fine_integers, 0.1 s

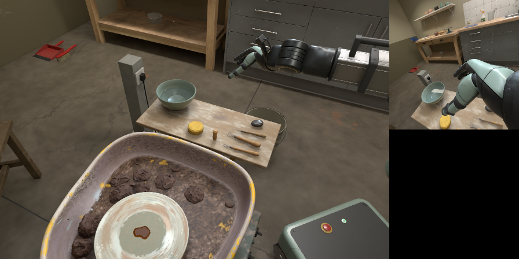R 598 389 332, 46 57 -68, 78 -62 1, 86, tips 15 -4 124, 21 97 126, 4 98 125, -12 98 122. Camera -78 778 794, 67 -24 -70, -34 -94 0
59765,38878,33205,-23373,-11391,-10363,8638,1493,-369,12425,2102,9748,12563,403,9791,12528,-1244,9830,12165

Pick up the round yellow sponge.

62271,41124,33492,-22264,-14445,-10078,8649,1507,-399,12421,2098,9710,12552,401,9819,12528,-1248,9795,12170
